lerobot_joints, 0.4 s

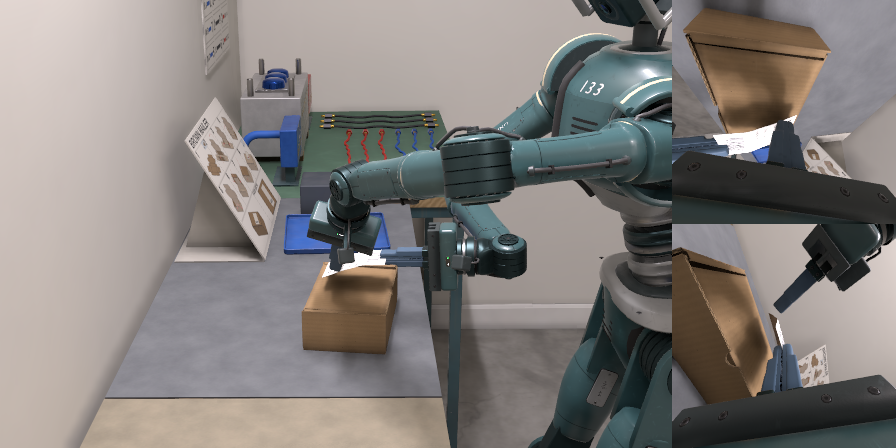R joints 51 15 -107 110 142 112 -168, 431 -32 127, 99 -14 -6, 5 -3 100, 0. L joints 93 28 -109 90 -77 40 -47, 520 7 134, 15 -52 -84, 96 -14 26, 0. Torso joints 477. Base. Camera 486 1471 727, 2 -94 -34, -100 -2 -2
{"right_j1.pos": 51.3, "right_j2.pos": 15.1, "right_j3.pos": -106.5, "right_j4.pos": 110.0, "right_j5.pos": 142.2, "right_j6.pos": 111.6, "right_j7.pos": -168.4, "right_grip.pos": 0, "left_j1.pos": 93.0, "left_j2.pos": 27.6, "left_j3.pos": -109.4, "left_j4.pos": 89.9, "left_j5.pos": -76.9, "left_j6.pos": 40.3, "left_j7.pos": -46.7, "left_grip.pos": 0, "t1.pos": 477.0, "forward.pos": 0.0, "left.pos": 0.0, "turn_left.pos": 0.0}

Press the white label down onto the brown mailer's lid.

{"right_j1.pos": 48.6, "right_j2.pos": 12.7, "right_j3.pos": -106.3, "right_j4.pos": 103.7, "right_j5.pos": 142.4, "right_j6.pos": 108.6, "right_j7.pos": -166.0, "right_grip.pos": 0, "left_j1.pos": 92.1, "left_j2.pos": 22.9, "left_j3.pos": -109.3, "left_j4.pos": 87.6, "left_j5.pos": -78.4, "left_j6.pos": 39.0, "left_j7.pos": -44.0, "left_grip.pos": 0, "t1.pos": 477.1, "forward.pos": 0.0, "left.pos": 0.0, "turn_left.pos": 0.0}
